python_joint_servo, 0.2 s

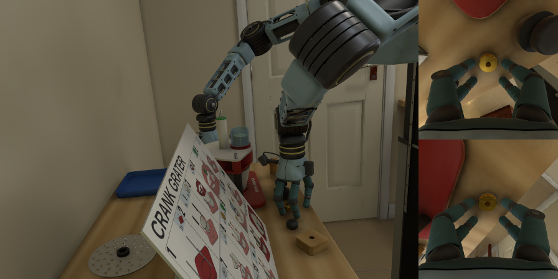R joints 77 35 -120 71 -88 51 -84, 504 -251 16, -1 0 -100, 53 -85 0, 42, tips 19 -30 131, 19 29 131, -19 28 131, -19 -28 131. L joints 71 28 -122 110 -123 61 -33, 304 85 15, -1 1 -100, -63 -78 0, 42, tips 18 29 131, 19 -29 131, -19 -29 131, -19 28 131. Torso joints 807. Base. Camera 485 810 414, 2 -96 -27, -99 1 -10
right.servo_j([1.347, 0.617, -2.098, 1.242, -1.538, 0.894, -1.461])
right.gripper.move(0.042)
right.move_thumb(0.019, -0.030, 0.131)
right.move_index(0.019, 0.029, 0.131)
right.move_middle(-0.019, 0.028, 0.131)
right.move_ring(-0.019, -0.028, 0.131)
left.servo_j([1.243, 0.487, -2.121, 1.917, -2.147, 1.064, -0.584])
left.gripper.move(0.042)
left.move_thumb(0.018, 0.029, 0.131)
left.move_index(0.019, -0.029, 0.131)
left.move_middle(-0.019, -0.029, 0.131)
left.move_ring(-0.019, 0.028, 0.131)
torso.move(0.807)
base.move(0.000, 0.000, 0.000)

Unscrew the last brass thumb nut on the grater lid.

right.servo_j([1.382, 0.641, -2.098, 1.289, -1.543, 0.917, -1.435])
left.servo_j([1.262, 0.500, -2.114, 1.948, -2.136, 1.080, -0.582])
